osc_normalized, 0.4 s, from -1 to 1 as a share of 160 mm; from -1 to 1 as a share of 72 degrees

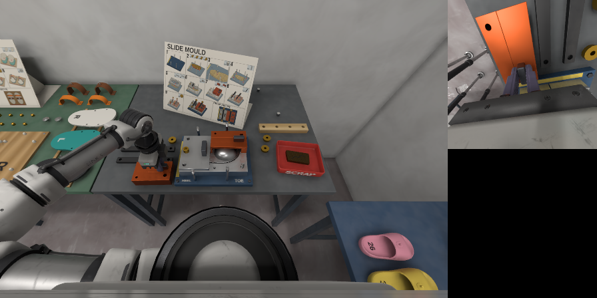R 576 234 39, 0 1 -100, 100 2 0, 16. Base. Head 0 54. Camera 243 0 608, 58 0 -81, 0 -100 0

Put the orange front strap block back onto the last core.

[0.007, -0.062, 0.398, 0.000, 0.000, 0.000, 1.00, 0.000, 0.000, 0.000, 0.000, 0.000]
